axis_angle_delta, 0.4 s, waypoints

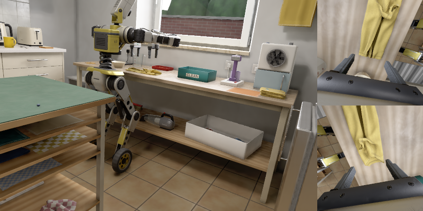R 409 -109 939, 1 0 -100, 100 -4 1, 89. L 427 109 929, 0 0 -100, -100 -1 0, 87. Base. Camera -1413 -1326 1121, 82 50 -28, 54 -84 8

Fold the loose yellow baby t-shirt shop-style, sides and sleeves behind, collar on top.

right position: -1.8 1.6 -3.2; rotation: 0.05 -0.15 -0.99 6.6; gripper: 5.8
left position: 0.8 1.2 -3.1; gripper: 5.4
base: -0.1 0.0 0.0
